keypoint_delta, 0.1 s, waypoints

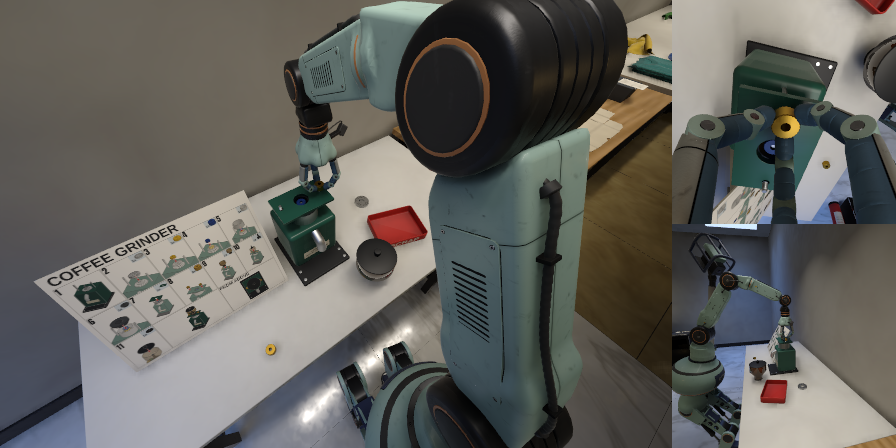R -45 450 466, 1 100 0, 31 0 -95, 19, tips 0 -17 146, 16 9 146, -14 9 145. Base. Head -22 53. Camera 1452, 0 80 60, 100 0 0

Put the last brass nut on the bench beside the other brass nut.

R500484499504499487496499514t500510495i486491492m511496495 B500499500 E502500
